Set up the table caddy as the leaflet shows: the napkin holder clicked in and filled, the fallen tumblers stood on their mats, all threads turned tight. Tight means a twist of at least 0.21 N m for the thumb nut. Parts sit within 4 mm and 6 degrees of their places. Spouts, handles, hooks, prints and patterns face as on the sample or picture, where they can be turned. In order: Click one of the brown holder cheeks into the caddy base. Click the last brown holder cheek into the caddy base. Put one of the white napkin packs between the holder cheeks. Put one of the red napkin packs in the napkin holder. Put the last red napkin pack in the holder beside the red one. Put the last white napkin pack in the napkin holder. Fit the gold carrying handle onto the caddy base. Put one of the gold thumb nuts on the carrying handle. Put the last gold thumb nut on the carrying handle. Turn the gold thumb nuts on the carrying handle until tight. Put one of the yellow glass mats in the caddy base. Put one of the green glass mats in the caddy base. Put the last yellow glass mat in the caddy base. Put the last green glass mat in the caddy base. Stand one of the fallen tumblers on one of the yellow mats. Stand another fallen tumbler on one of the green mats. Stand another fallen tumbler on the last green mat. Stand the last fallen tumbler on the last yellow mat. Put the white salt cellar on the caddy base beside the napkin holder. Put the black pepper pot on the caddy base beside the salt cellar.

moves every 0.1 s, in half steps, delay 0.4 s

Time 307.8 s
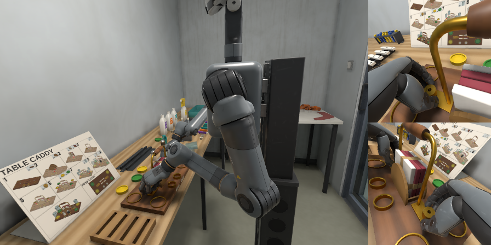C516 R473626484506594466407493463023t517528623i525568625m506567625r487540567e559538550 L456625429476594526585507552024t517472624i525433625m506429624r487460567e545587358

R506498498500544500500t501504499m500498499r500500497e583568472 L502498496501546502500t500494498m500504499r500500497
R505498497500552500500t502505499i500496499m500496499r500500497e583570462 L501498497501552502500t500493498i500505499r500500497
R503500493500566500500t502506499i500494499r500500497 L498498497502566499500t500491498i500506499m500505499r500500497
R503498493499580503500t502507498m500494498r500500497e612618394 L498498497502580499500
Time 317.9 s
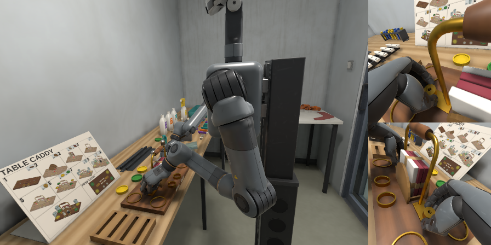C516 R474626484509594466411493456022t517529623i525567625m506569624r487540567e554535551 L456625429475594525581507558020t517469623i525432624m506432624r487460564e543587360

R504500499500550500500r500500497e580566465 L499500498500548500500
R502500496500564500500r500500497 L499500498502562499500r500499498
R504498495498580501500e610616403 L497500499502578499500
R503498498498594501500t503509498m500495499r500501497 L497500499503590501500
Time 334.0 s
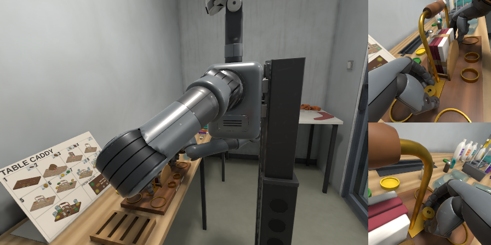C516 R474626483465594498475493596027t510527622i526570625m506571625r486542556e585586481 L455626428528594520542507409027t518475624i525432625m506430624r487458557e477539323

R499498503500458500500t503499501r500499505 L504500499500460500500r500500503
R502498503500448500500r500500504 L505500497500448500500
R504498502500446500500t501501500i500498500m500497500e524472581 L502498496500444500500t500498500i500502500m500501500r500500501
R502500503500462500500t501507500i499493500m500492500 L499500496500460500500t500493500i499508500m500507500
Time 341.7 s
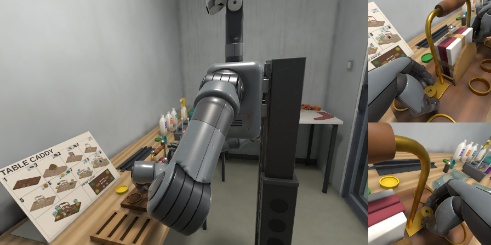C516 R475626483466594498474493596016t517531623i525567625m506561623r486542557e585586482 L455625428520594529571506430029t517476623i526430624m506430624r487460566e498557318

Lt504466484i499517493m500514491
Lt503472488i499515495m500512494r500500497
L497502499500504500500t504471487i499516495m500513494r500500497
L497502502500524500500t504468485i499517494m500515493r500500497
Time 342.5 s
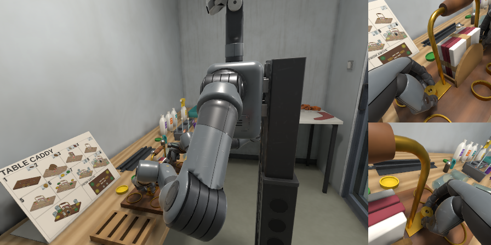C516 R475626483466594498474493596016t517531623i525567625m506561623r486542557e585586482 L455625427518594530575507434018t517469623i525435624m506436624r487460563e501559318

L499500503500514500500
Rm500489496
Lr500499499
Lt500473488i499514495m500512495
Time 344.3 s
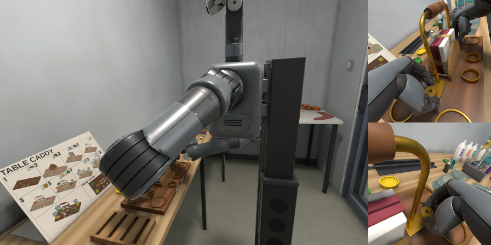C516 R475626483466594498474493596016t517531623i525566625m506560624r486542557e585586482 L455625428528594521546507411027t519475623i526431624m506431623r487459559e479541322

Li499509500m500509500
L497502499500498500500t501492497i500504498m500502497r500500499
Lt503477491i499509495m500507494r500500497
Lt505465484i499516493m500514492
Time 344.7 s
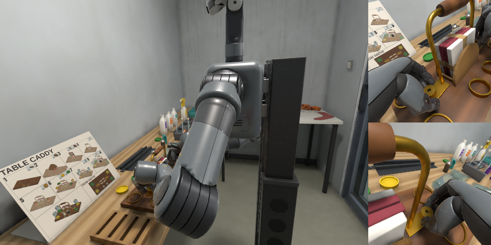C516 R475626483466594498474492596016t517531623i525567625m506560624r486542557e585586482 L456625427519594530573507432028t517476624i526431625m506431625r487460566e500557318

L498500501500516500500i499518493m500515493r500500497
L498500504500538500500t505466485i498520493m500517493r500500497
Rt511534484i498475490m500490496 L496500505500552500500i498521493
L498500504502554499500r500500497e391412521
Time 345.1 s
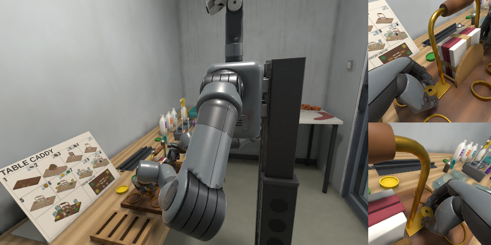C516 R475626483466594498474493596016t517531623i525567625m506560624r486542557e585586482 L456626427518594530575507434019t517470623i525434625m506434624r487460565e502559318

L499500503502542499500t502466484m500514494
L501498502500522500500t501465484m500513495r500499497
hold
hold
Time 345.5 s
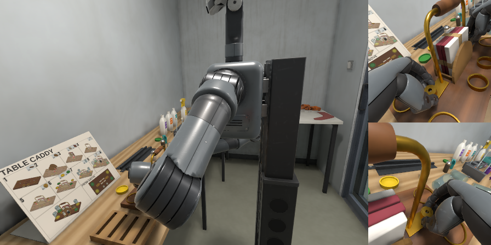C516 R475626483466594498474492596016t517531623i525567625m506560624r486542557e585586482 L455626427524594525558507419017t519469623i525434624m506436623r487460561e488549319

Lt500466484r500499498
Lt499480493i499512497m500507497r500499499
Lt500498500i500501500m500501500r500500501
Lt500501500i500499500m500499500
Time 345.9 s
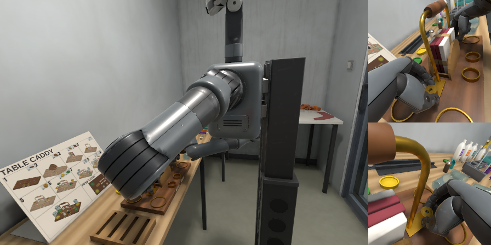C516 R475626483466594498474493596016t517531623i525566625m506560624r486542557e585586481 L455626427528594520542507410017t520469623i525434625m506437623r487459558e477539322

Lt500501500i500499500m500498500
Lt500501500i500499500m500498500
Lt500502500i500498500m500498500
Lt498506499i500496499m500495500r500501503
Lt497505500i500497500m500494501r500501505
Li500499500m500494501r500501506
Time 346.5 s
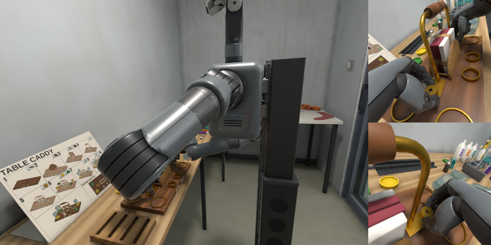C516 R475626483466594498474493596016t517531623i525566625m506560624r486542557e585586481 L455625427528594520542507410022t521472624i525432625m506435623r487458558e477539322

Lt498501500m500499501r500501505
L499502498499492498500
L500502500499472498500r500500502
L502502499500454500500
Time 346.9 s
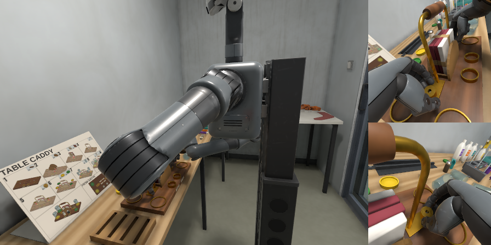C516 R475626483466594498474493596016t517531623i525566625m506560624r486542557e585586481 L455625427528594520542507410031t518477623i526429625m506429624r487459562e477539322

L502500496500444500500
L498500494500448500500t500497500i500504500m500504500
L495500496501468502500t500491500i499510500m500510500
Lt500489500i499512500m500512500
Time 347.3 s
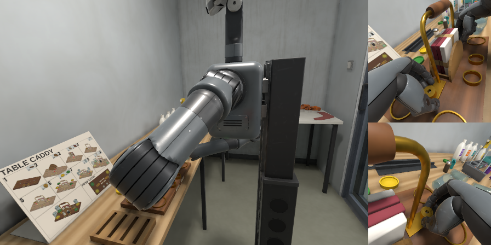C516 R475626483466594498474493596016t517531623i525566625m506560624r486542557e585586481 L456626428526594523553506416031t517477623i526429625m506429625r487460566e482543320

Li500502499m500502499
Lt501490497i500506498m500505497r500500499
Rm500491497 Lt503476490i499512495m500512493r500500497
Lt504467485i498519493m500518491
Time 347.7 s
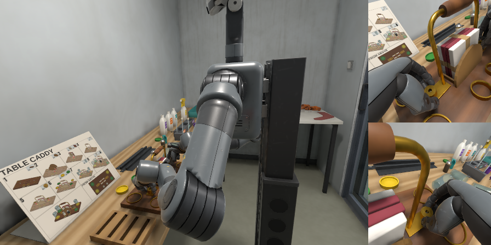C516 R475626483466594498474493596016t517531623i525566625m506560624r486542557e585586482 L456625427518594530575507434022t517472623i525434625m506434626r487460567e501558318

Lt503470487m500517492r500500497
L497502499500508500500t503469486i498519493m500518492r500500497
L497502502500530500500r500500497
L497502502500548500500m500517492r500500497
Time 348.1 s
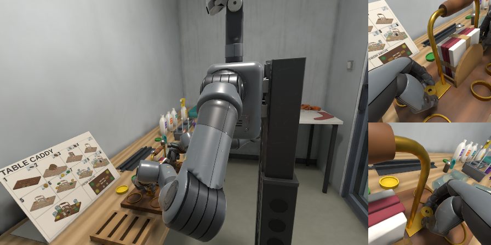C516 R475626483466594498474493596016t517531623i525566625m506561624r486542557e585586481 L456625427518594530575507434018t518470623i525435625m506434624r487460565e501559318

L497502502499554498500r500500497e393416517
L498502501499550498500
L500500500502530499500t499468485m500515494r500499498
L501500502502512499500
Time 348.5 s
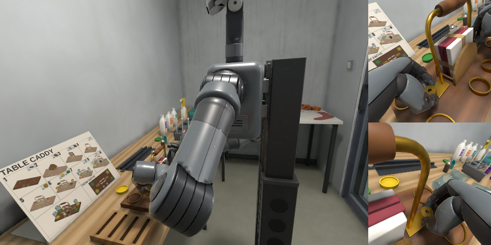C516 R475626483466594498474492596016t517531623i525567625m506561624r486542557e585586482 L455625427521594527565507425017t519469623i525435625m506436624r487460561e496555318

L503500501
Lt498468485m500513494r500499499
Lt498477491i499514495m500510496
Lt500493498i500504499m500503499
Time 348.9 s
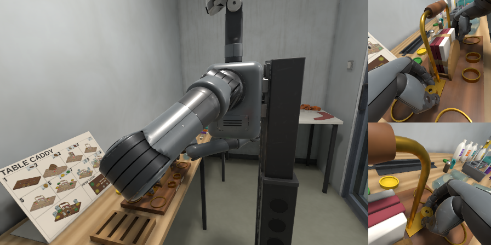C516 R475626483466594498474493596016t517531623i525566625m506561624r486542557e585586481 L455626427528594521543507410017t521470623i525435625m506437623r487459558e478540322

Lt501501500i500499500m500499500r500501501
Lt501502500
Lt500502500i500499500m500498500
Lt500502500i500499500m500498500
Lt499505500i500496500m500495500r500500502
Lt498504501m500494501r500501505
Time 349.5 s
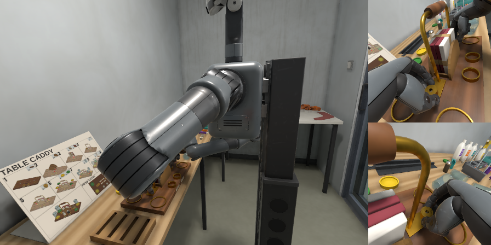C516 R475626483466594498474493596016t517531623i525566625m506561624r486542557e585586481 L455625427528594521542507410020t521471623i525432625m506436624r487459557e477539322

Lt497503501i500499500m500495501r500501506
Lr500500505
Lt498500500m500501500r500500504
hold
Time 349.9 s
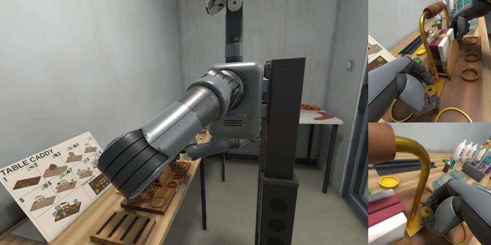C516 R475626483466594498474493596016t517531623i525567625m506561624r486542557e585586481 L455625427528594521542507409028t520475623i526429625m506431624r487459559e477539322

Lm500501500
hold
hold
hold
hold
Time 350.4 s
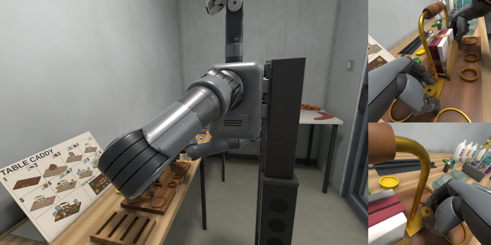C516 R475626483466594498474493596016t517531623i525567625m506561624r486542557e585586481 L455625427528594521542507409030t517477624i526429625m506429625r487460566e477539322

L497502499
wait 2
L499502498500496500500
L499502498499478498500
L499502498499458498500
L499500496498448501500
L499500496498436501500
L499502496500428500500t500498500i500503500m500502500
L498502494500448500500t500492500i499509500m500508500
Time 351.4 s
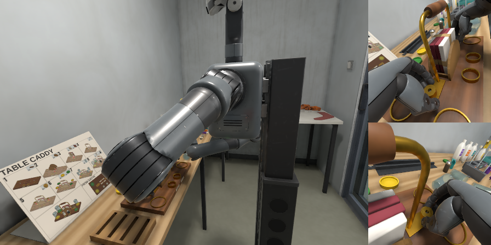C516 R475626483466594498474493596016t517531623i525566625m506561624r486542557e585586481 L455626427527594522547507412030t517477624i526429625m506429625r487460566e480542321

L497500495498478501500t500488500i499512500m500512500
Rt511534484i498474489m500492497 Lt500498499i500503499m500501499
Lt501489496i500507497m500503497r500500498
L499504498500500500500t503474489i499513494m500509494r500500497
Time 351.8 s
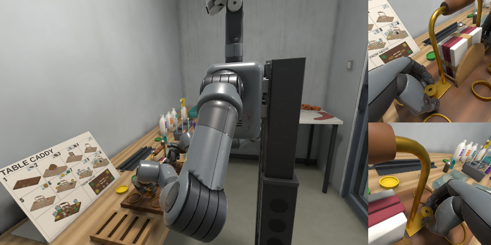C516 R475626483466594498474493596016t517531623i525567625m506561624r486542557e585586481 L456626427516594531580506441030t517476624i526430625m506430625r487460566e506562319

L499502498500502500500t504466485i499519493m500515493
L497500499500520500500t504468486m500514494r500500497
L494500502500542500500t504467486i498521493m500516494r500500497
L495500503502552499500t503468485r500500497
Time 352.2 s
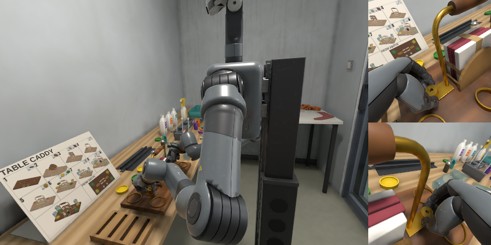C516 R475626483466594498474493596016t517531623i525566625m506561624r486542557e585586481 L455626427513594532585506448021t517471623i525433625m506434624r487460566e511566320

L498500504502554499500t502467485m500514495r500500497
L499500503502554499500
L499500503502554499500t499466484r500499498
L501500502500536500500
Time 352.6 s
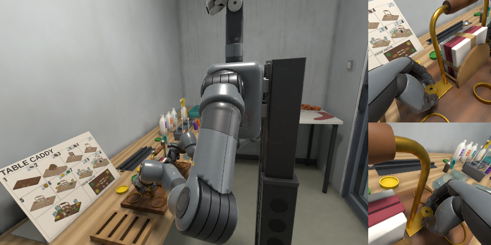C516 R475626483466594498474493596016t517531623i525566625m506561624r486542557e585586481 L455626427517594530577506437017t519469623i525434625m506436623r487460562e504560319

L504500502
Lm500509496r500499498
hold
Rt510529488i498478492m500493498
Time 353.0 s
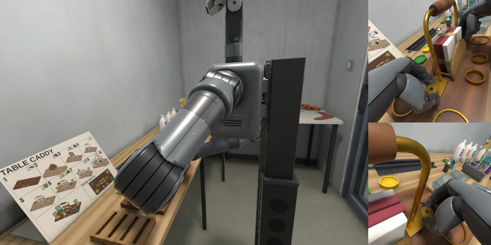C516 R475626483466594498474492596016t517531623i525566625m506561624r486542557e585586481 L454626427527594522548507413016t521469623i525434625m506439623r487460559e481542321

Rt504513496i499490497m500497499
Rt500499500i500501500m500501500
Ri500501500
Rt501499500i500502500m500502500 Lt500468485i498522492r500499500
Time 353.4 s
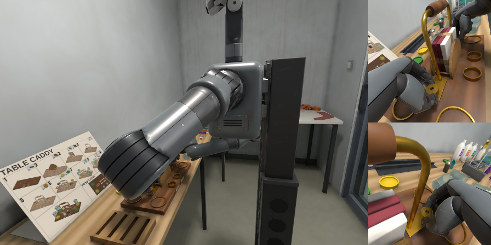C516 R475626483466594498474493596017t516530623i525567625m506561624r486542557e585586481 L454626426527594520543507410015t519468623i525433625m506439623r487458556e477539322

Rt501499500i500502500m500502500
Rt501496500i500504500m500505501r500500501
Rt502492501i501506500m500510501r500499505
Rt502492500i500503499m500510500r500498506
Rt501496501i500500499m500506500r500498506
Ri500499500m500501500r500499505
Rt499501500m500498500r500500504
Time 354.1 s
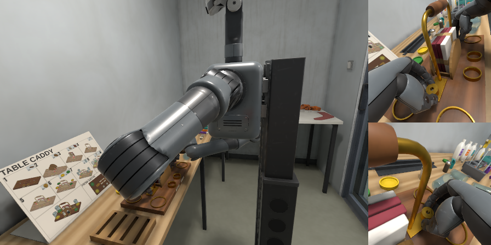C516 R474626483466594498475493596024t516527623i526570625m506565624r486542557e585586481 L454626426528594520543507410015t518468623i525433625m506439623r486457556e478539322

hold
hold
R502500503500474500500t500501500i500499500
R502500503500448500500t501507499i500496499m500497499r500500499
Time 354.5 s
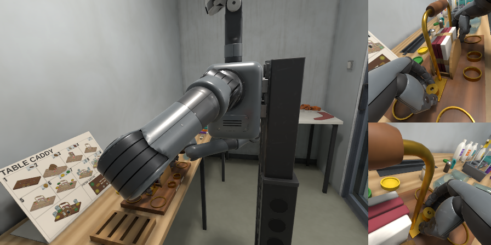C516 R474626483465594498475493596036t517520624i526573624m506574625r487540564e584586481 L454626426528594520544507410015t517468622i525433625m506439623r486457556e478539322

R502500503498438501500t500502500i500498500m500499500r500500501
R502498503498442501500t500506499i500496499m500497499r500500499e524470588
R501498502500464500500t500500501i500499501m500499501r500500501
Rt500505500i499494500m500494500
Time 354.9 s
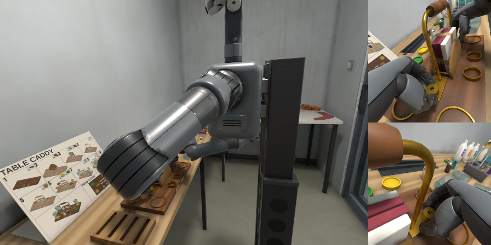C516 R474626483466594496468493594034t517521623i526572625m506572624r487540566e586586484 L454626426528594521543507410015t517468622i525433625m506439623r486457556e478539322

Rt500509500i500502500m500489500
Rt500505499i500497499m500497499
Rt502516494i499490497m500493496r500500497
Rt503529487i499483495m500486492 Lt501468485i498523492m500508497
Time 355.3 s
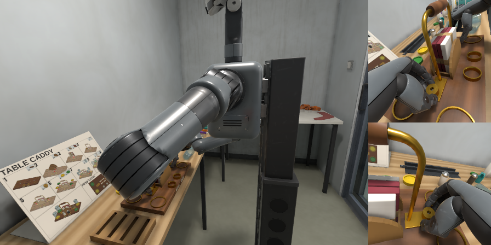C516 R474626483470594483435493576026t517527623i526569624m506569624r487540566e591581499 L454626426528594520543507410015t517468622i525433625m506439623r486457556e478539322

Rt504530487i499483495m500484493r500500497
R503498501500504500500t503522492i499488497m500489496r500500497
R502498499500524500500t503520492r500500497
R502500499500548500500r500500497
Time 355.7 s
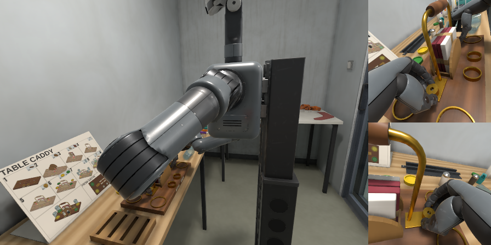C516 R474626483470594483435493575020t517530623i525567624m506567624r487540566e591581500 L454626426528594520543507410015t517468622i525433625m506439623r486457556e478539322

R502500499500560500500t504524490i499486496m500487495r500500497e474526416
R502500499500558500500t506528488i499484495m500486494
R502500499500536500500t508531486i499482493m500485493r500501497
R503500501500514500500i499483494m500484493
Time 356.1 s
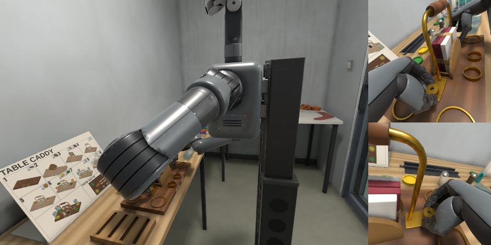C516 R474626483469594485440493580018t516532622i525566624m506566624r487540562e590582496 L454626426528594520544507410015t517468622i525433625m506439623r486457556e478539322

Rt511530487
Rt512530487r500501499
Rt510523492i499487496m500487495 Lt501475490i499518494m500506498
Rt503508498i500495499m500496499 Lt500491497i500506498m500502499
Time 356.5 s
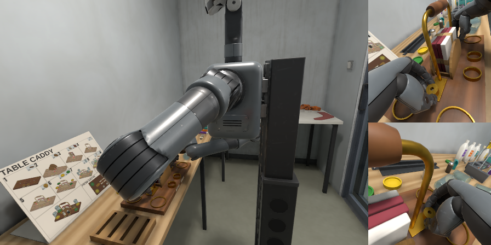C516 R474626482465594496471493596017t512532622i525566625m506566624r487540559e585586481 L454626426528594521544507410015t516468622i525433625m506439623r486457556e478539322

Rt500499500i500501500m500501500r500499501 Lt500501500i500499500m500499500
Rt500499500i500501500m500501500 Lt500501500i500499500m500499500
Rt500499500i500502500m500502500 Lt500501500i500499500m500498500
Rt500498500i500502500m500502500 Lt500501500i500498500m500498500
Rt501494500i500505500m500505500r500500501 Lt500506500i500495500m500494500r500501502
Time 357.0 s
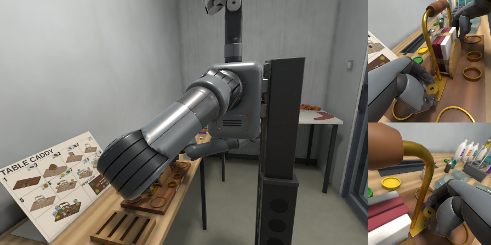C516 R474626482465594497473493596018t511532622i525567625m506567624r487542557e585586481 L454626426528594520543507410017t517469622i525432625m506438623r486457556e478539322

Rt503492501m500503500r500499505 Lt500509501m500491501r500501505
Rt504494501i500502500r500499506 Li500499499m500491501r500502506
Rt504497501r500499506 Lt500503500m500496501r500502506
R500496500r500500504 L500496500m500500501r500501505
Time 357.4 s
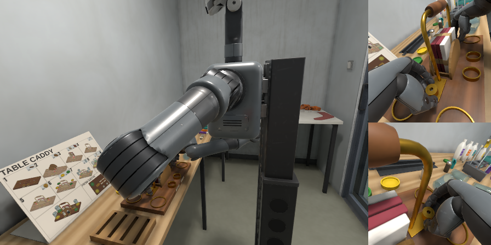C516 R474626483465594497474493596024t511529622i526569625m506569624r487541558e585586481 L454626427528594520543507410022t516471623i526429625m506435623r486457556e477539322

R498482501t501499501 L500482500
R499466503e492502513 L497468499t500504500i500497500m500497500r500500502
R501456516500496490500t501500500r500500501e486504519 L485464503497502502500t500509501i501491501m500491500
R504454534500494483500e480506516 L468470510492504506500t500514501i501486501m500486500r500500501
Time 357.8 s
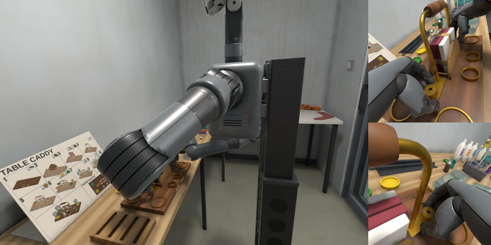C516 R474626483465594497474493596033t516522623i526573625m506572624r487540565e585586481 L455626427528594520543507410035t516479623i526428624m506427624r487460564e477539322

R503458554499490474500 L443478522486506512500t500517500i502484500m500484500
R505462567497484468500 L422488531482510517500i501488500m500488500
R503462575496480466500 L409496541482514520500
R507460580496478469500 L408504546485516520500i500498500
